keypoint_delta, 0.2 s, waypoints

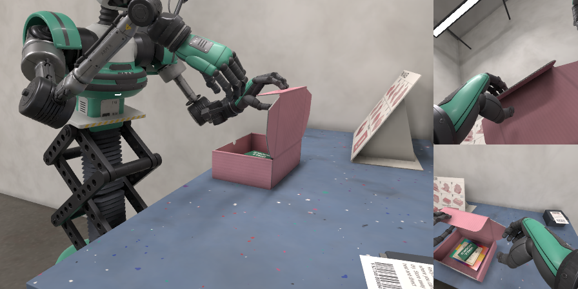R 22 66 728, 29 81 51, 88 -1 -47, 35, tips 15 22 124, 21 72 126, 4 71 125, -12 72 122, -27 75 109. L 170 108 924, 82 20 -54, -16 98 11, 38, tips 15 -24 124, 21 -76 124, 4 -77 124, -12 -76 120, -27 -72 109. Base. Camera 1089, 0 25 97, 100 -1 0

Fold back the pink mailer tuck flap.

R501501499503499499495500503t500500500i500500500m500500500r500500500l500500500 L505512497501485499497517503t500500500i500509501m499503501r500500500l500498500 B500500500
